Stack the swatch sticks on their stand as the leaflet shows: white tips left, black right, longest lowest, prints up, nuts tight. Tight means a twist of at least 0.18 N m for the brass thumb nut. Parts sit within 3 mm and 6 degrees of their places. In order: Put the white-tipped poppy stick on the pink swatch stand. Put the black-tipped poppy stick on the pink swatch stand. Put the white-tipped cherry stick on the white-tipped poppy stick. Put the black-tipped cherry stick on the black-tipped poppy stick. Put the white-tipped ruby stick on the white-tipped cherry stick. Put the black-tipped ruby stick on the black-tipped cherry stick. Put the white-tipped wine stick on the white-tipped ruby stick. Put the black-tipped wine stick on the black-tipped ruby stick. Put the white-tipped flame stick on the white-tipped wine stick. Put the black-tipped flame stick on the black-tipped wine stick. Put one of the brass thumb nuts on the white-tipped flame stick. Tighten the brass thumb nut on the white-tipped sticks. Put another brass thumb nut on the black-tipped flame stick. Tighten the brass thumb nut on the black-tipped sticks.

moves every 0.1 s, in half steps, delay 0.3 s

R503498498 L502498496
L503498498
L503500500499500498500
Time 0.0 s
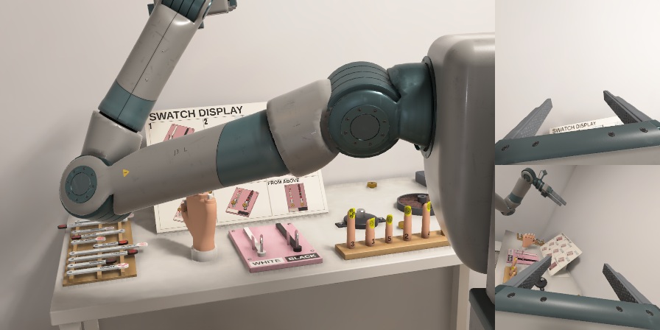C515 R625538560411507544538460584128e708607495 L472499563497507600599490504128e437566473

R500498497 L506504505496502498500
L508510511492502496500
L513516518490504493500e498486507
L515522524486504491500e497480510
L517530530482504489500e497480512
L518536534480504487500e496472508
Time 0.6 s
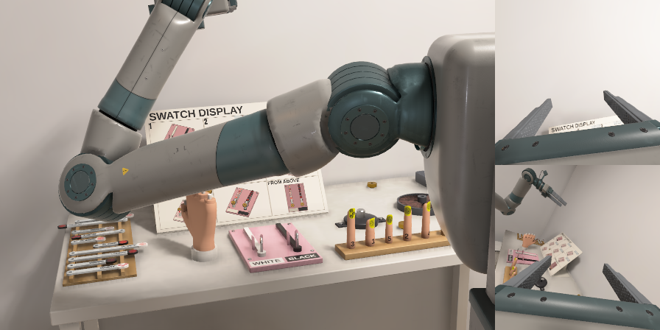C515 R625538560411507544538460584128e708607495 L473500564498509600599489504128e437565473

L519544536476502485500e493468508
L517550537472502483500e494466512
L515558536469500481500e494462512
L509564536466498481500e493458508
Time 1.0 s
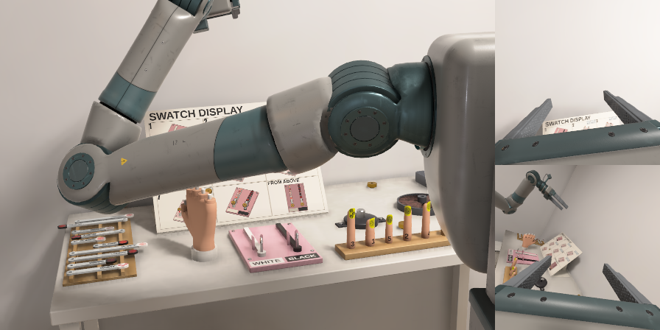C515 R625538560411507544538460584128e708607495 L475505569501519598598483503128e436562474

L504572532463494480500e490452500
L497578527462490479500e490450497
L489584523459486478500e490450497
L480588517458482477500e491452494
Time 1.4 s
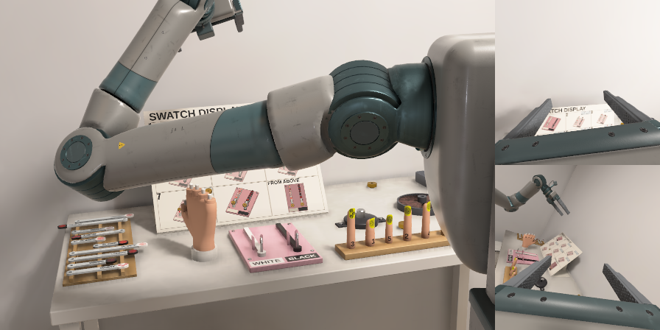C515 R625538560411507544538460584128e708607496 L477515576504535594596473506128e435556476

L470594510455476476500
L458596501455472476500e492448489
L448596491456468478500e491450484
L437596479456464478500e491456482
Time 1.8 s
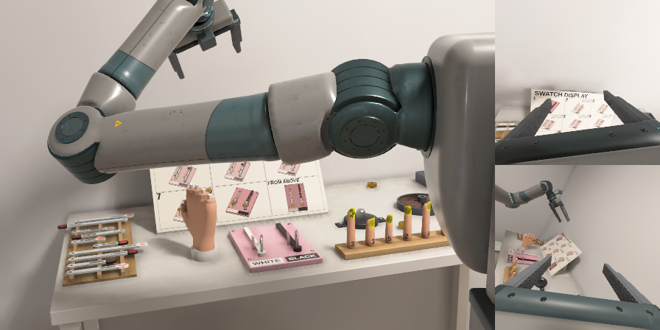C515 R625538560411507544538460584128e708607495 L476529581503555583591463521128e433548475

L429596468458460477500e493458478
L422594458459456478500e493464473
L416592450460452480500e493468473
L413588440461450481500e494468475
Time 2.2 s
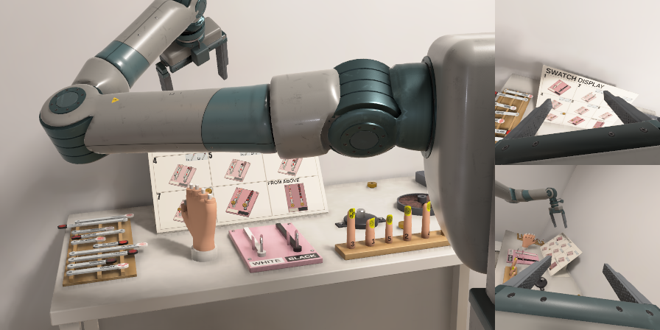C515 R625538560411507544538460584128e708607495 L466548580499577564577460549128e432537471

L411582434462448483500e494472472
Re498502504 L410578425465448483500e496480471
L412570421468446484500e494488472
L411568414468446484500e496490471
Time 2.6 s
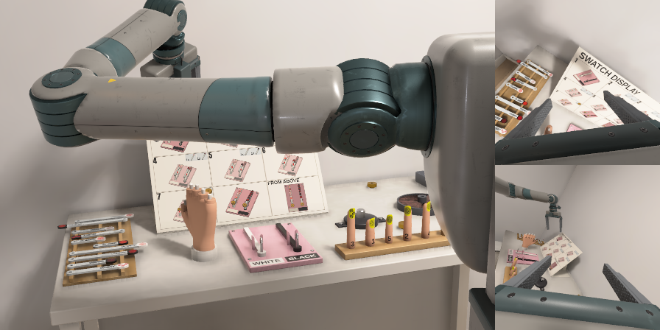C515 R625538560411507544538460584128e708607496 L452564572495590544554466577128e431529465

L412570408468444484500e495490464
L419564408472448486500e497490465
L430552415477452489500e497492470
L439544418478456491500e498494474
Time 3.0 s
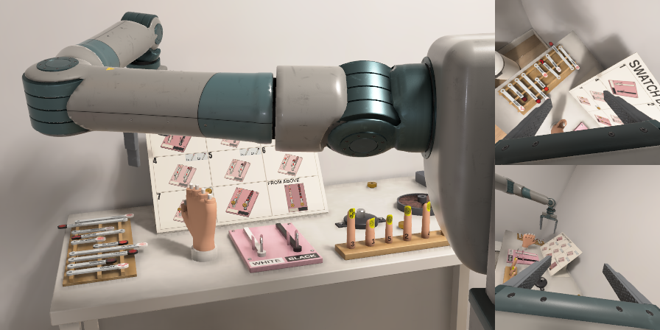C515 R625538560411507544538460584128e707607496 L440574562494596528530475592128e430527461

L447538425481462491500e498496474
L454532432484466492500e499498481
L463528440486470495500e499498478
L470522450489476496500e499500486
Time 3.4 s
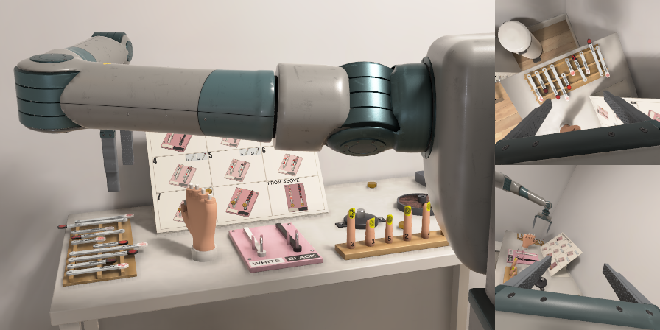C515 R625538560411507544538460584128e707607496 L427584547496599512500488599128e430525455

L477516459490480497500
L484510472493486498500
L491506482
hold
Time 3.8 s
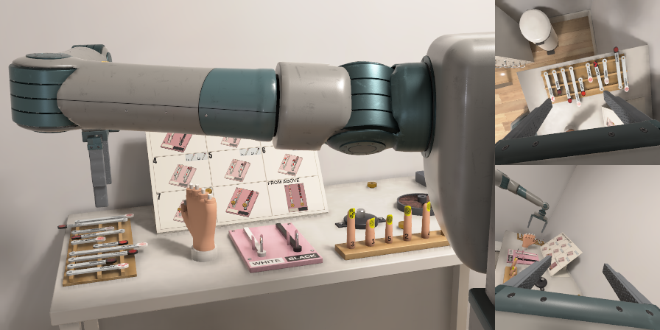C515 R625538560411507544538460584128e707607495 L420590537499600503482497598128e430524450

L501498494
hold
hold
hold
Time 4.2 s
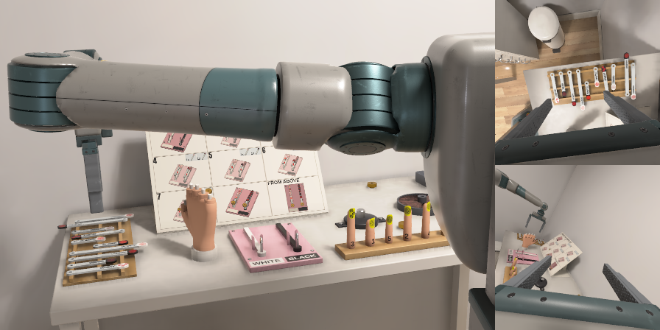C515 R625538560411507544538460584128e707607495 L418592534500600500476500597128e430524449

hold
L503496498
L503494498
hold
L502494496
L502496496
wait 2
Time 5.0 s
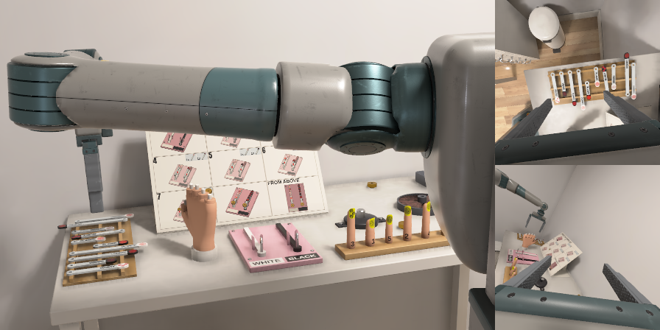C515 R625538560411507544538460584128e707607495 L418591533500600500476500597128e430524449

L502512499500500500460
L502526499500500500460
L502540499500500500460
L502546499500500500460
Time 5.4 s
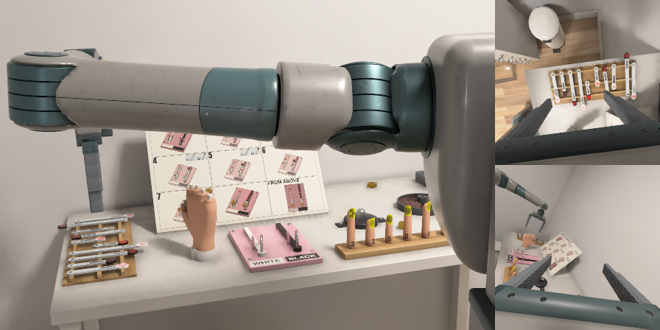C515 R625538560411507544538460584128e707607495 L418591533500600500476500597128e430523449

L503548498500500500460
L503548498500500500460
L502546496501500502470
L500542497
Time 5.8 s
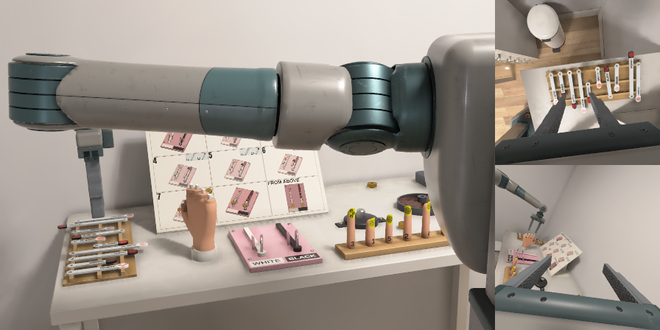C515 R625538560411507544538460584128e707607495 L418598533500600500476500597048e430524449

L500534497
L502524499
hold
hold
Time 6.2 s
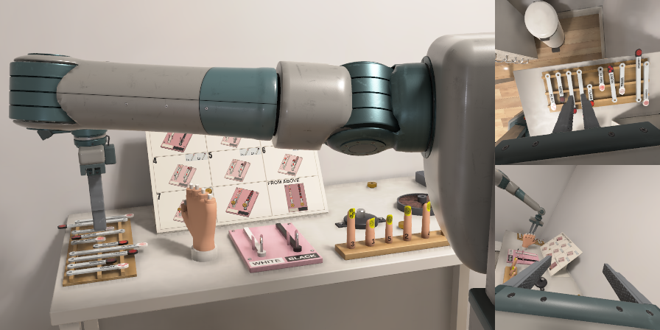C515 R625538560411507544538460584128e707607495 L418606533500600500476500597018e430524450

hold
hold
L504514505
L506532511499502498500
L506542515
